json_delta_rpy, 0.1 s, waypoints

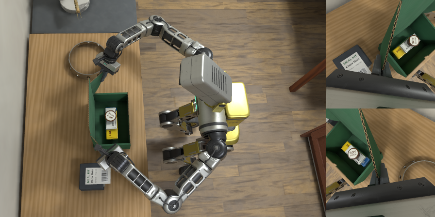R 538 -182 174, 35 41 -84, 77 -64 0, 2. L 542 177 175, 34 -41 -85, -77 -63 -1, 2. Base. Camera 477 473 1650, -14 -31 -94, -99 9 12

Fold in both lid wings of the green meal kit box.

{"right": {"position": {"x": -15.3, "y": 17.6, "z": 0.6}, "rotation": {"roll": 0.0, "pitch": 0.1, "yaw": -17.4}, "grip": 0.00}, "left": {"position": {"x": -15.8, "y": -16.6, "z": -0.1}, "rotation": {"roll": -0.3, "pitch": -0.4, "yaw": 17.1}, "grip": 0.00}, "base": {"forward": 0.0, "left": -0.1, "turn_left": 0.0}}
